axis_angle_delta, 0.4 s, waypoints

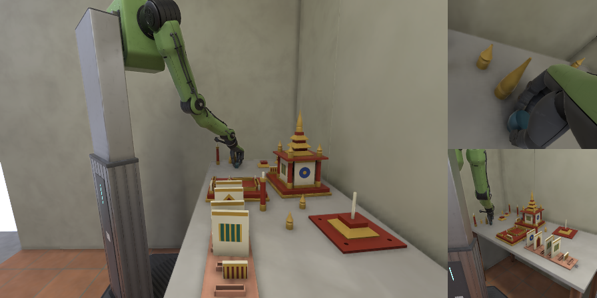R 539 -91 27, 0 0 -100, 99 13 0, 25, tips 14 26 124, 24 66 126, 6 68 125, -10 40 61. Base. Camera -349 -898 354, 68 70 -19, 71 -70 -3

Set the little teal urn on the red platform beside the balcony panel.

position: -0.2 -0.3 1.2; rotation: 0.22 0.09 -0.97 0.2; gripper: 1.0; thumb: 0.2 1.1 -0.2; index: -0.1 -0.6 -0.2; middle: 0.0 -0.4 -0.1; ring: 0.0 0.1 -0.3
base: 0.0 0.0 0.0
